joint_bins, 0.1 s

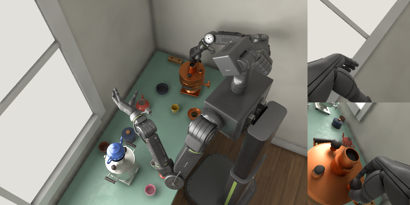R joints 35 59 -50 81 96 -48 -51, 517 -327 233, 1 2 -100, 62 79 2, 17, tips 12 18 105, 13 58 105, 5 37 59, -8 33 53, -18 33 48. L joints 0 29 28 144 46 -46 81, 453 277 639, 68 -73 2, -70 -65 -30, 81, tips 13 10 103, 18 -89 104, 3 -90 105, -11 -90 102, -24 -88 86. Torso joints 922. Base. Camera -231 704 1748, 41 -35 -84, -74 -66 -9

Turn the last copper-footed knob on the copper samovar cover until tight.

128 128 128 128 128 128 128 53 123 130 128 132 126 128 128 128 128 128 128 128 128 128 128 128 128 128 128 128 128 128 255 128 128 128 128 128 128 128 128 128 128 128 128 128 128 128 128 128 128 128
